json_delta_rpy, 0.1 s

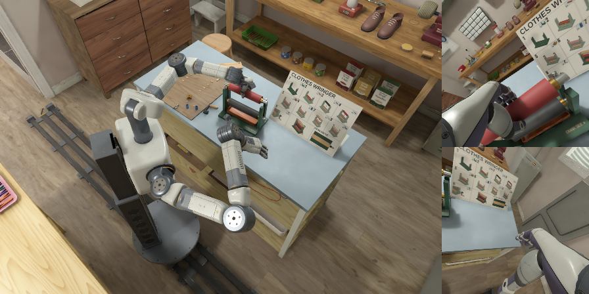R 462 -192 1151, 0 0 -100, 99 -17 0, 96, tips 15 -12 123, 21 106 124, 4 106 125, -13 107 122, -28 104 102. L 645 243 1057, 0 0 -100, -85 -53 0, 37, tips 15 -20 124, 21 -72 125, 4 -72 126, -13 -72 121, -28 -70 110. Base. Camera 55 -871 2293, 21 54 -81, 93 -37 0

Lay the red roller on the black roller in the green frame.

{"left": {"position": {"x": 0.1, "y": 0.3, "z": -6.6}, "rotation": {"roll": 0.0, "pitch": 0.0, "yaw": -0.1}, "grip": 0.23}}
